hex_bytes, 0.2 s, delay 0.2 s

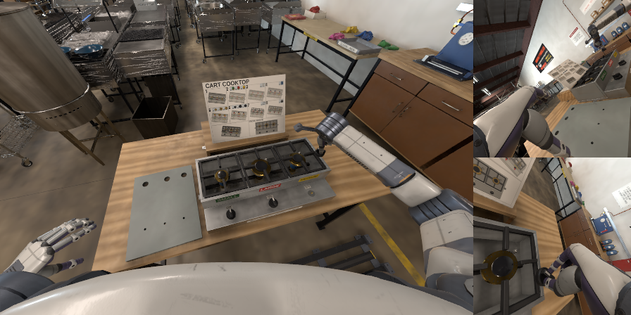R 372 520 454, 23 97 -11, 45 0 89, 2, tips 15 34 125, 16 57 126, 7 44 68, -10 41 60, -22 40 54. L -439 512 84, 32 76 56, -38 65 -66, 96, tips 15 12 123, 21 -106 124, 4 -106 125, -13 -107 121, -28 -104 102. Base. Head 0 52. Camera 1523, 0 79 62, 100 0 0

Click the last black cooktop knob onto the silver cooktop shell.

8037FF803800800800FFF8008008008008008008008008008008008008008008008008008008008008000008008008008008008008008008008008008008008008007409E9715800800
